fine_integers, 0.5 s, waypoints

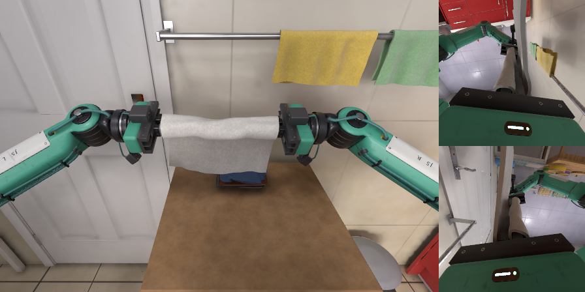R 553 -61 1112, 1 100 0, -95 1 -31, 4. L 547 61 1118, -1 -100 0, 95 -1 31, 3. Base. Head 0 32. Camera 145 0 1323, 85 0 -53, 0 -100 0
55252,-6120,111162,-13370,9802,9709,353,54711,6120,111786,13519,9692,-9786,349,0,0,0,9,5579

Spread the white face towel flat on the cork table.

55273,-6134,111173,-13377,9788,9694,359,54712,6062,111793,13529,9676,-9773,365,0,-5574,-1,9,5586
